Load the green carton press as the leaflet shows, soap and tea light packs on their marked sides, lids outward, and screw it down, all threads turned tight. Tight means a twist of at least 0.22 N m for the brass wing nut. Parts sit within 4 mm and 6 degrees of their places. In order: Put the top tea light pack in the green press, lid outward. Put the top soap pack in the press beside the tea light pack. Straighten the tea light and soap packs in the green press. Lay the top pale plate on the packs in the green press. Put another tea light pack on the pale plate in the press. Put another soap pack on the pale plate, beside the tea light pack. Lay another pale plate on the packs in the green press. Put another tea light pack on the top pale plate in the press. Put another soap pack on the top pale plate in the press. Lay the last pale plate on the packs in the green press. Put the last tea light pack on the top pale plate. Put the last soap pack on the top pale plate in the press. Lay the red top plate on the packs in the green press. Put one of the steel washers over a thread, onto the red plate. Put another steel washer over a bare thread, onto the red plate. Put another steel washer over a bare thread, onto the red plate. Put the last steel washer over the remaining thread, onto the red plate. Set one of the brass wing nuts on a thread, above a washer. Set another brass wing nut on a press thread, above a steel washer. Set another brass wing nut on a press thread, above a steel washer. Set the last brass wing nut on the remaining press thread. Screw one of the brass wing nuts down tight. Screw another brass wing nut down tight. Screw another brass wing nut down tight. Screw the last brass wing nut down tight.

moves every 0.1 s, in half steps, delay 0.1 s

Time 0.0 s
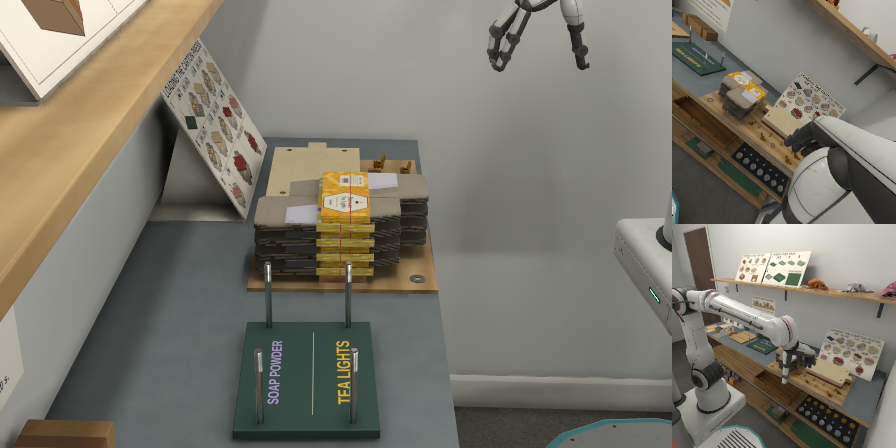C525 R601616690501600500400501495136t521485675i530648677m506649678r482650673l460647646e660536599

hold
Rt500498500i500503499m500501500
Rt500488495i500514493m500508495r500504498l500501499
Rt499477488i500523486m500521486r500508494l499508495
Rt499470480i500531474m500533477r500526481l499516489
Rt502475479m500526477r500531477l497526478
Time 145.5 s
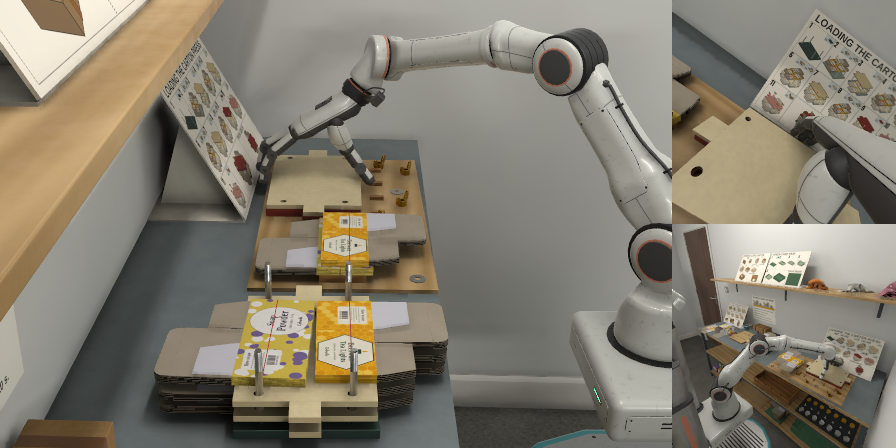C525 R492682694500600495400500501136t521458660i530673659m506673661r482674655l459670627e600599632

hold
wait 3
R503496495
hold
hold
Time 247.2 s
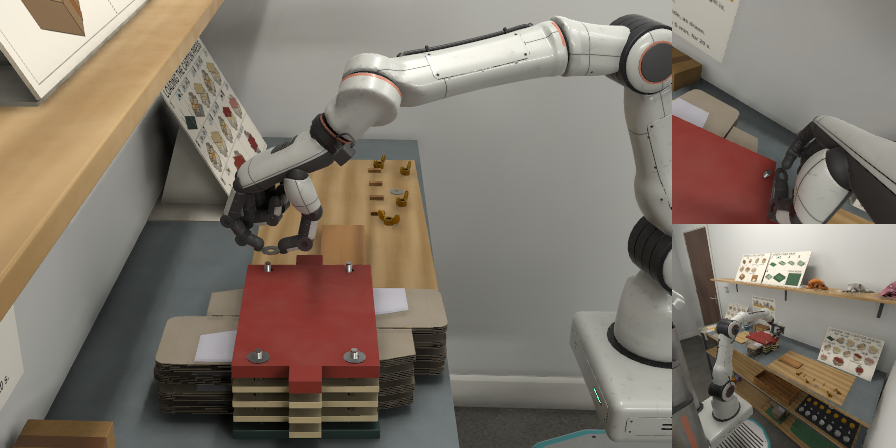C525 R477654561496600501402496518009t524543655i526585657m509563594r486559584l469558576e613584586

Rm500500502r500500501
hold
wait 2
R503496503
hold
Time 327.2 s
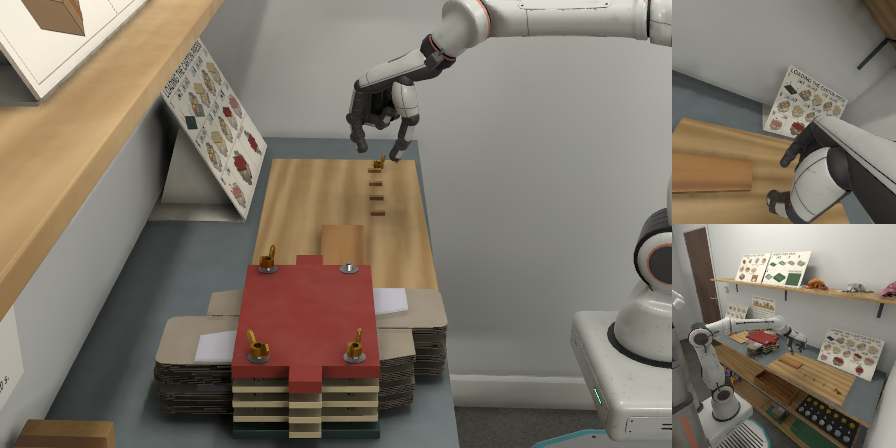C525 R521643649494600502413494549026t522534677i522599678m509562605r486557594l470555584e648579590

R510498611502502501500
R509498607
R509500609502504500500
R511500607
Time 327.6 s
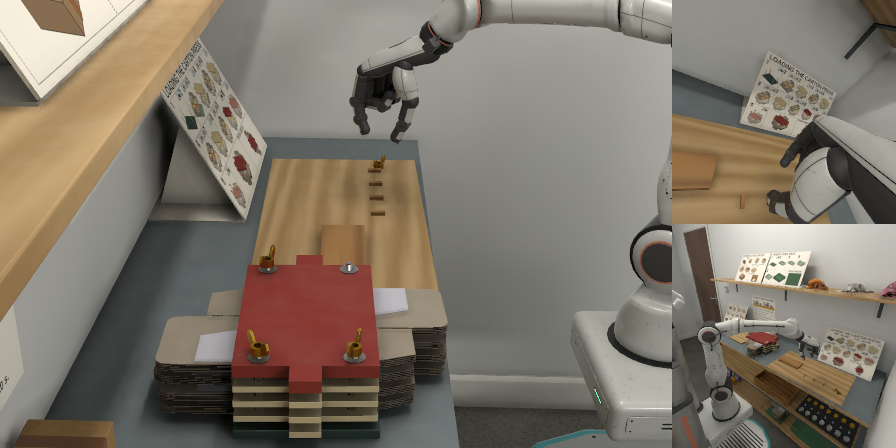C525 R523643674494600502413494549026t522534677i522599678m509562605r486557594l470555584e638579596

R509500609
R509502609502502501500
R509506607502504501500
R510522605
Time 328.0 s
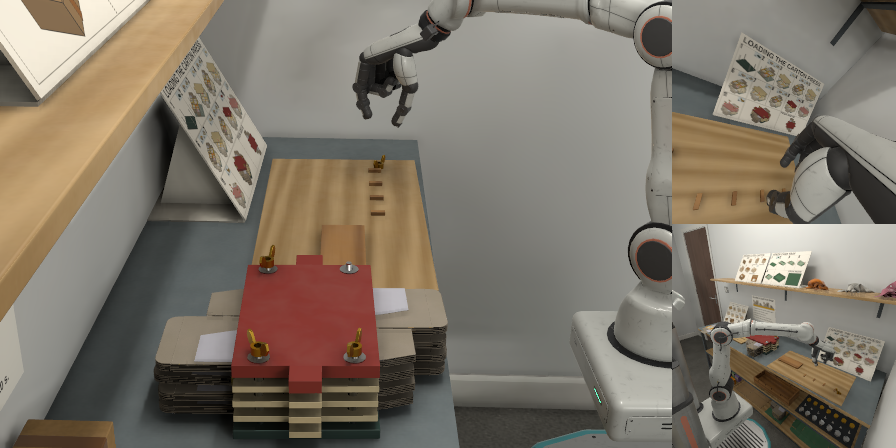C525 R525643698494600502414494551026t522534677i522599678m509562605r486557594l470555584e628581609

R510540595
R507560585504502501500
R506574573
R507586566
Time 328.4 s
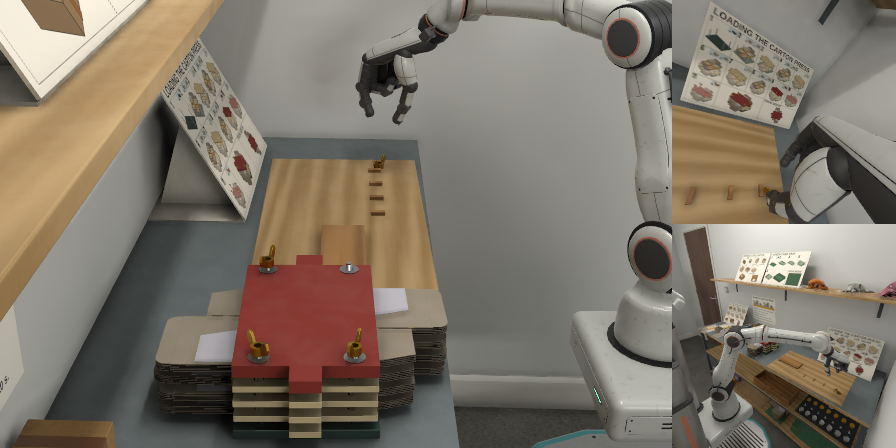C525 R527654719495600503415494552026t522534677i522599678m509562605r486557594l470555584e621586622

R505584559
R504568547
R502548531
R502524514
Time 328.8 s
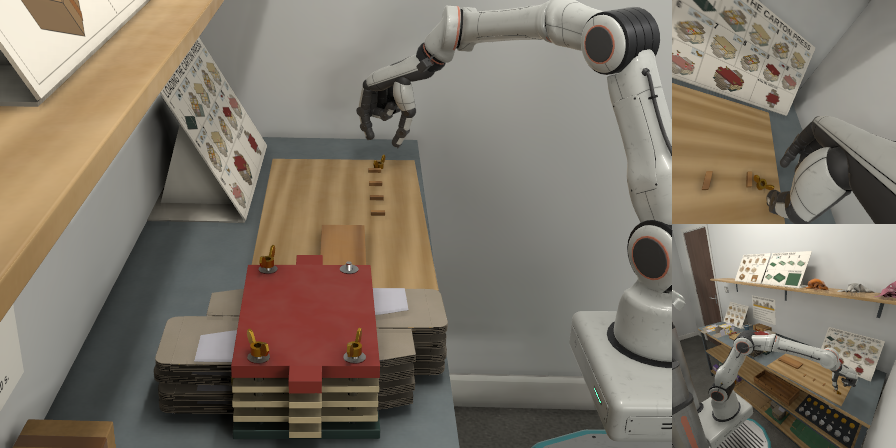C525 R528670730495600503415494552026t522534677i522599678m509562605r486557594l470555584e618590630

hold
hold
hold
hold
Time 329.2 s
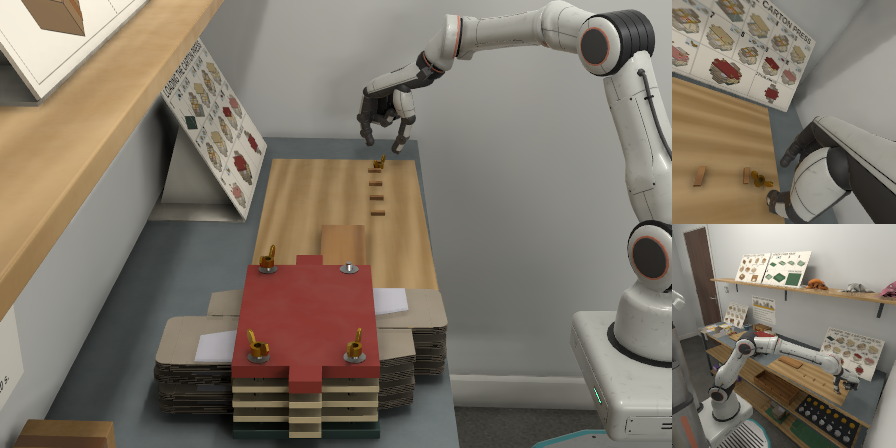C525 R528673733494600504415493552026t522534677i522599678m509562605r486557594l470555584e618591631

hold
R501496496
R500496494
hold
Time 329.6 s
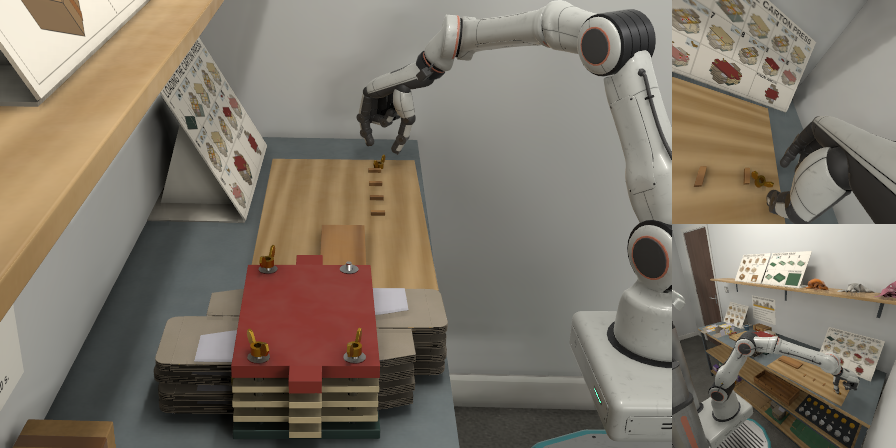C525 R528673732494600504415493552026t522534677i522599678m509562605r486557594l470555584e618591631

R501498496
hold
hold
R502508500t500504500i500496500
R504518499t500505500i500495500
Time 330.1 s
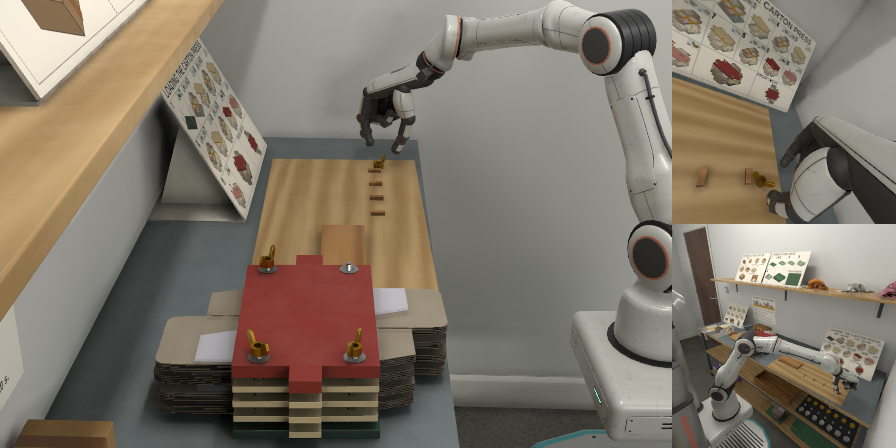C525 R528673732494600504415493552026t522534677i522599678m509562605r486557594l470555584e618591631

R504522499t500505500i500495500
R504520499t499500500i500499500
R501518498t500503499i500496499m500500499r500501499
R501514498t500501500i499498500m500499500r500501500
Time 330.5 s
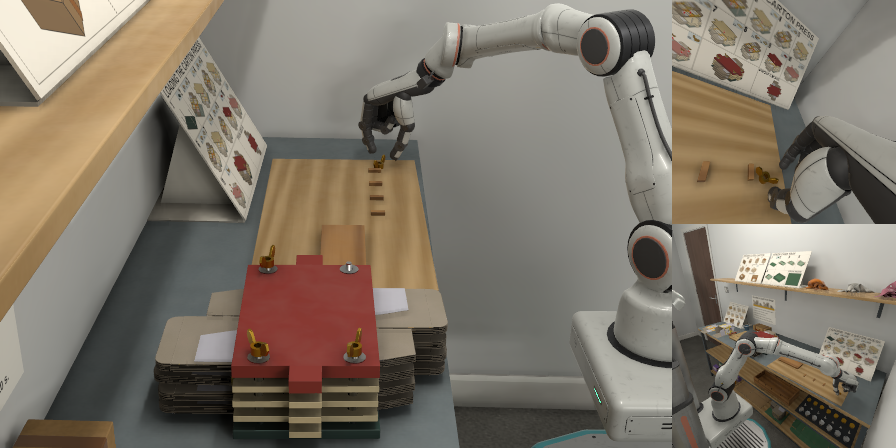C525 R529678732494600504415493552019t521538677i522595678m509562605r486557594l470555584e617591632

R501508498t500502500i499498500
Rt500505499i500495499m500500498r500500497l500501498
Rt500501500i500499500m500501500r500499500l500500501
Rt500501500i500497500r500500501l500500501
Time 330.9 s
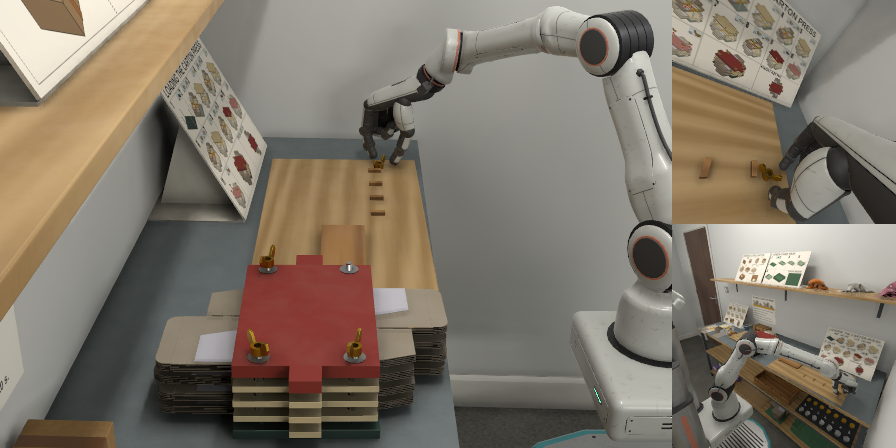C525 R529680732494600504415493552014t522541676i522592678m509561605r486557593l470555584e617591632

Rt500499501i500500501
Rt500503500i500495500
Rt500504500i500495500
Rt500504500i500494500
Rt500503500i501495500
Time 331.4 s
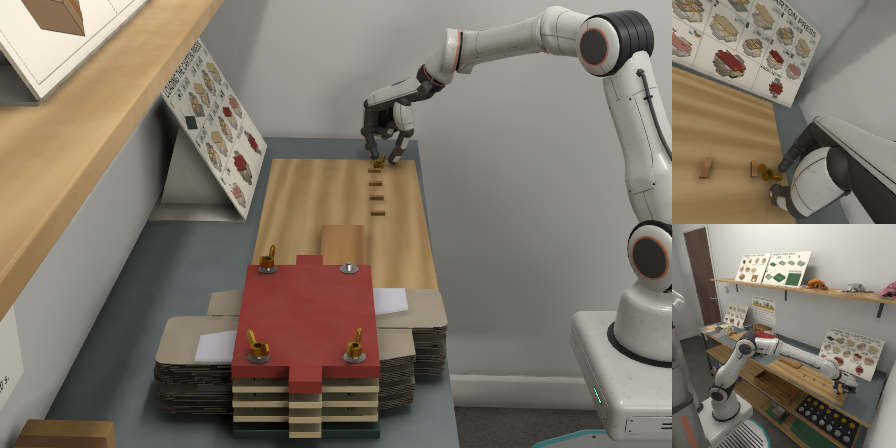C525 R529680732494600504415493552008t522545676i522586678m509562605r486557594l470555585e617591632

Rt500503500i501494500
Rt500504500i501494500
Ri500494500
Rt499504500i500494500
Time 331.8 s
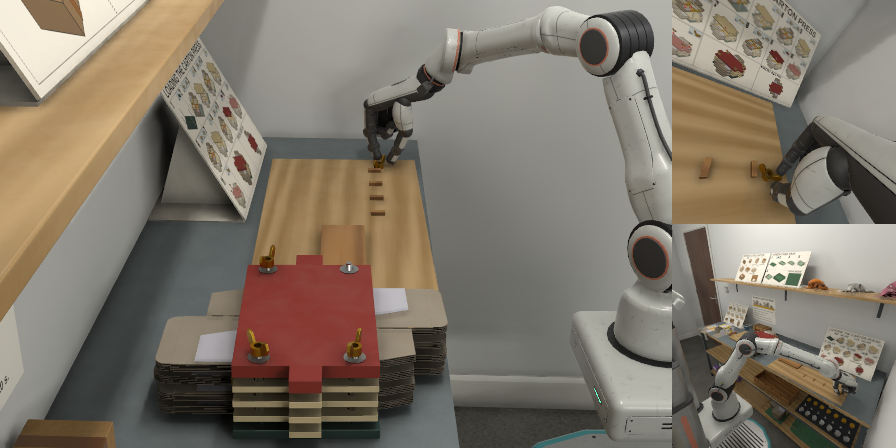C525 R529680732494600504415493552001t522549676i523579679m509562605r486557594l470555585e617591632

Rt499504500i500495500
Rt500504500
Rt500504500
Rt501502499i501494498r500500499l501500499
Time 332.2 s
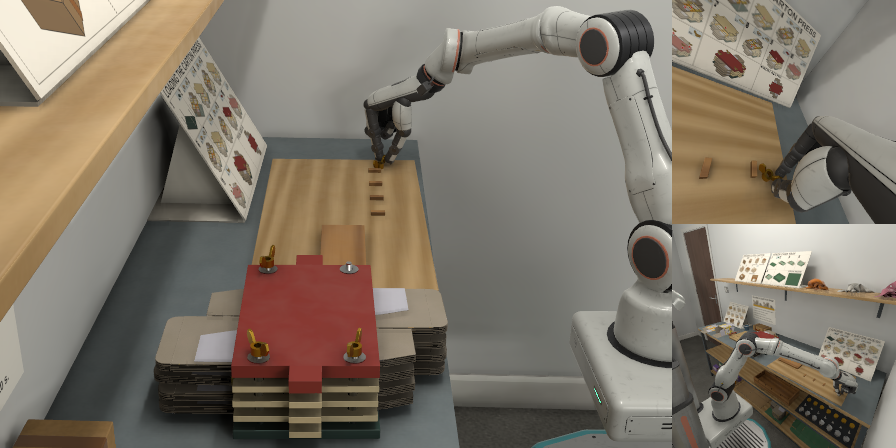C525 R529680732494600504415493552000t521552677i523575679m509562605r486557594l470555585e617591632

Rt501505498i502491497m500500496r500500496l501500496
hold
Rt501507498i501493498m500500495r500500496l501501496
Rm500500496r500500496l501501496
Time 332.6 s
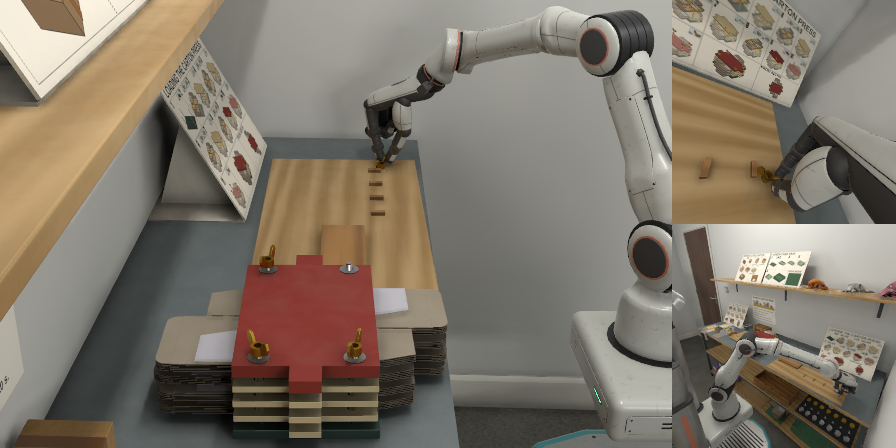C525 R529680732494600504415493552000t521552676i524573678m509562601r486557590l470556581e617591632

Rm500500496r500500496
Rm500500496r500501496l500501497
Rm500500496r500501496l500501497
Rm500500496l500501497
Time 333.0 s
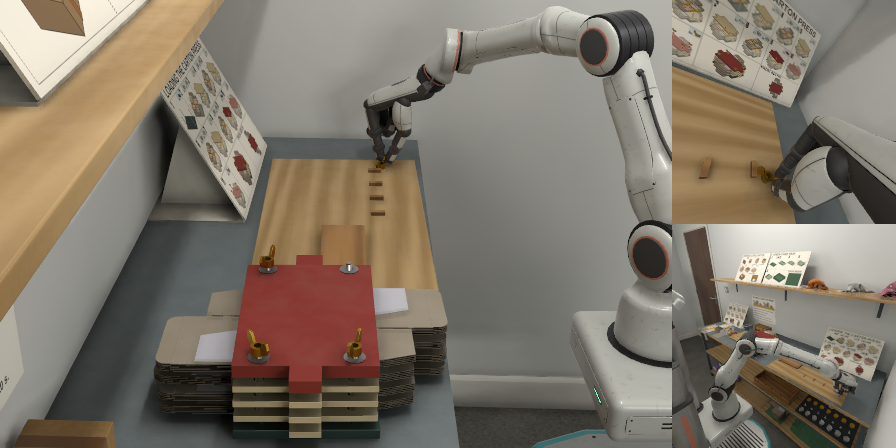C525 R529680732494600504415493552000t521552676i524573678m509562596r486557585l470557577e617591632

R500496498m500501496r499501497l500501498
R500482498
R501464498i501494498r499502499
R502434500
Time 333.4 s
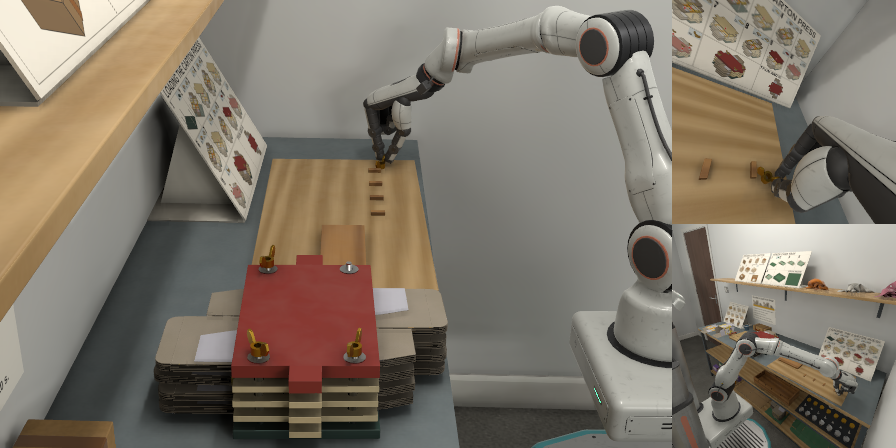C525 R529679732494600504415493552000t521552676i524573678m509563592r486558582l469558574e617591632

R501410498
R501392498
R500388494
R499400473498498499500
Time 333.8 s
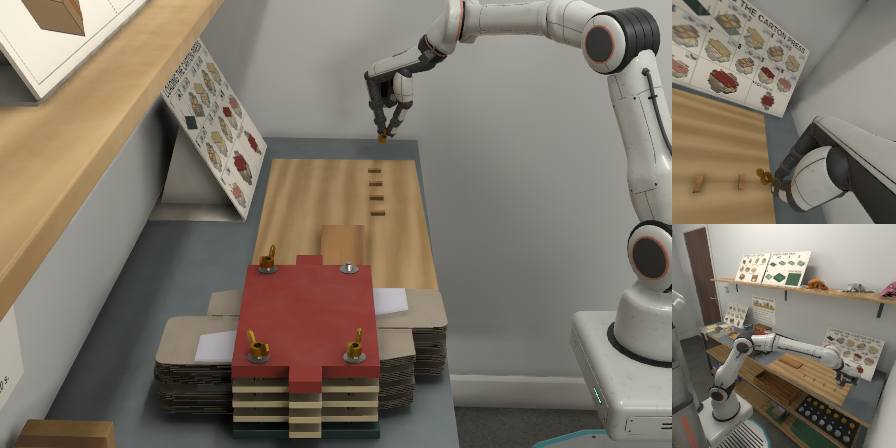C525 R529658732494600504415492552000t521551677i524571678m509563591r485560582l469558574e619589629

R495412448498496499500
R490442418500494500500
R489476400500492500500
R487494392500492498500
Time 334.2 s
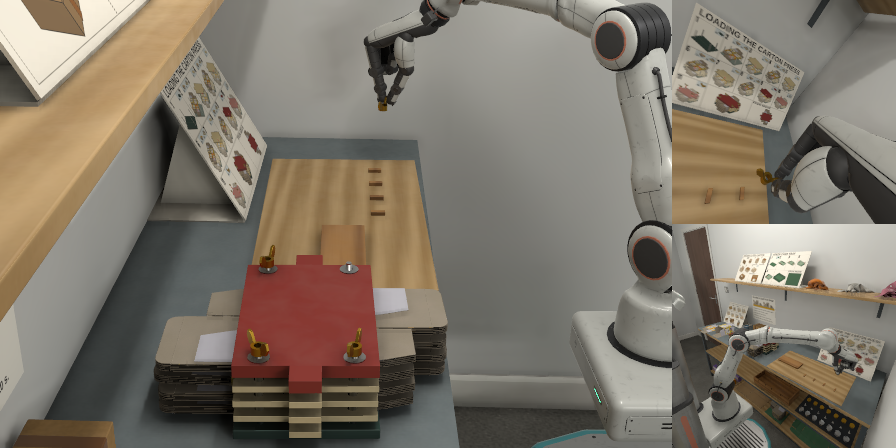C525 R527643721494600504414493550000t521551677i524571678m509563591r485560582l469558574e622586622

R488498388498494499500
R488498388498494500500
R489498391500492500500i500497499r500501499
R486500388498492499500
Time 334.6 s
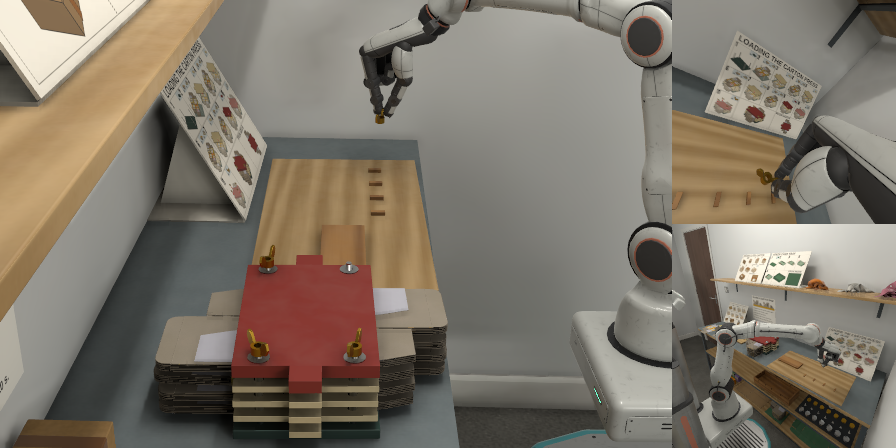C525 R524642695493600504411492545000t521551677i524571678m509563591r485560582l469558574e632580604

R487500392498492499500
R487498392498492499500
R489498393498492500500
R488498389498492500500
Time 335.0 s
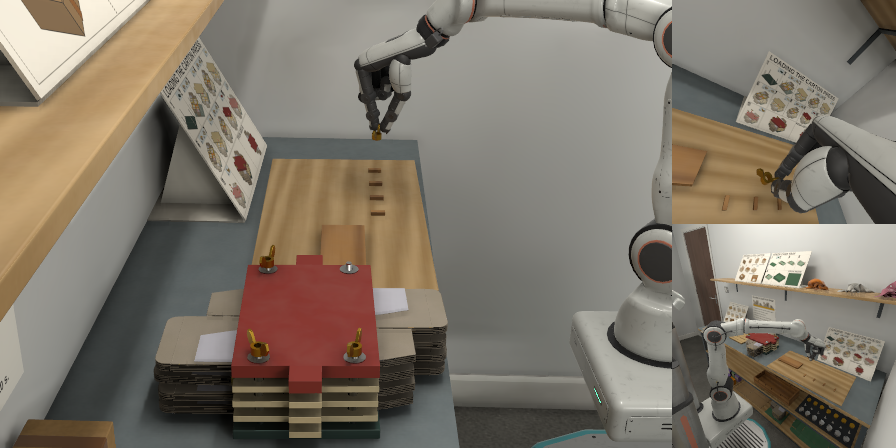C525 R521642674494600504409493541000t521551677i524572678m509563591r486560581l469558574e638579596

R487498392498492499500
R487500394498492499500
R487500394496492501500
R487498392496492501500
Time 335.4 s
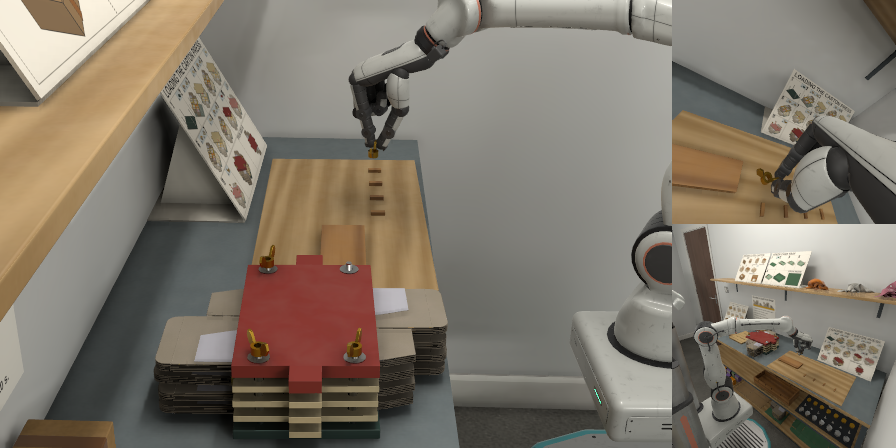C525 R519642649494600504407493535000t521551677i524572678m509563591r486560581l469558574e646579590

R487498394498494499500
R487500394498494499500
R487500394498492500500
R487500392498492500500
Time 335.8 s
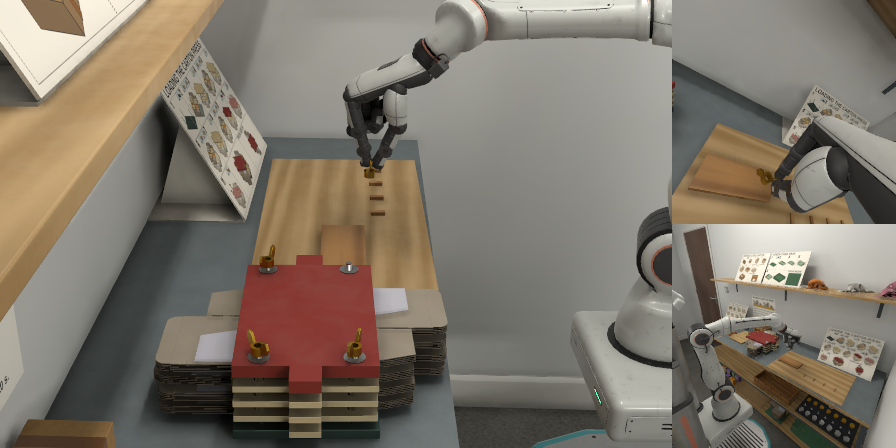C525 R515642622494600503405493530000t521551677i524572678m509563591r486560581l469558574e654579590

R487498394496492499500
R487498394496492499500
R487498392498492500500
R487500392498492500500
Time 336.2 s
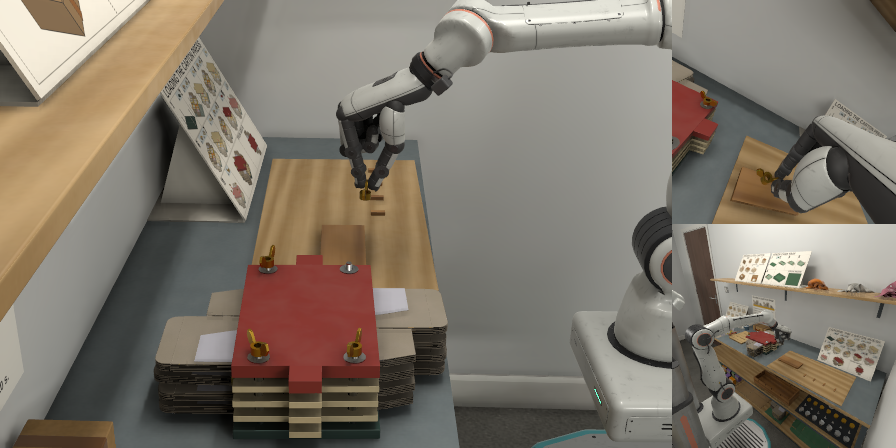C525 R513642601494600502404493526000t521551677i524572678m509563591r486560581l469558574e654579593

R487500394498492500500
R488504396498492499500
R487510402496492499500
R489522424
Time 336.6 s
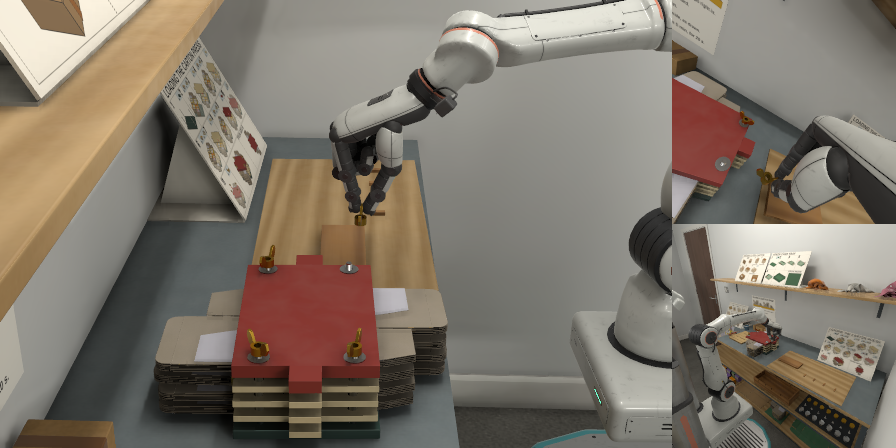C525 R510642577494600503402493520000t521551677i524572678m509563591r486560581l469558574e649579595

R495528456498498500500
R499520480498498500500
hold
hold
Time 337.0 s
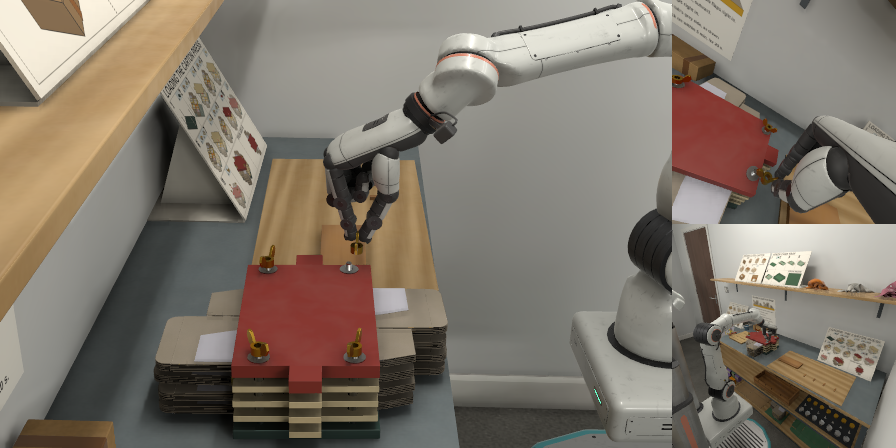C525 R508647565494600502402493518000t521551677i524572678m509563591r486560581l469558574e645579594

hold
hold
hold
R501500504
